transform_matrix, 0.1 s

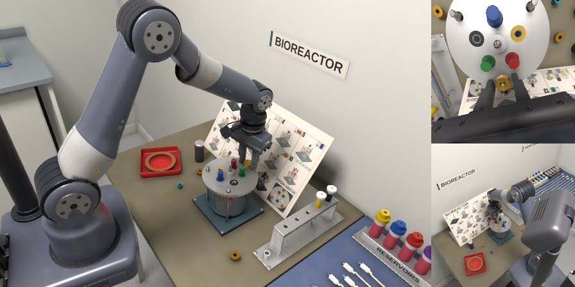R 537 53 155, 0 0 -100, -35 94 0, 34. Base. Camera 132 -557 772, 35 72 -60, 91 -42 2
matrix: -0.939 -0.345 -0.004 0.537 -0.345 0.939 0.003 0.053 0.003 0.005 -1.000 0.155; gripper: 0.034
base: 0.000 0.000 0.000

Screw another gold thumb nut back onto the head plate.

matrix: -0.937 -0.348 -0.005 0.537 -0.348 0.937 0.003 0.053 0.003 0.005 -1.000 0.169
